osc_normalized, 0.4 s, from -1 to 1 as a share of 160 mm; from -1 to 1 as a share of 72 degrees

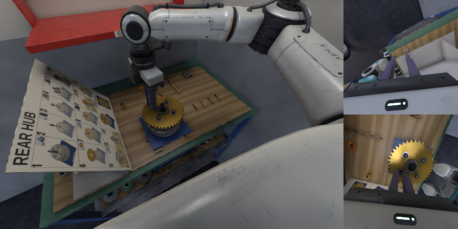R 471 -93 145, 0 0 -100, -98 -19 0, 13. L 376 332 225, -3 -10 -99, 97 -25 0, 36. Base. Head -24 52. Camera 139 -30 501, 57 -25 -79, -40 -92 0

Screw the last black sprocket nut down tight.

[0.000, 0.001, -0.002, 0.000, 0.000, -0.668, 1.00, 0.000, 0.000, 0.000, 0.000, 0.000, 0.000, 0.44, 0.000, 0.000, 0.000, 0.000, 0.000]
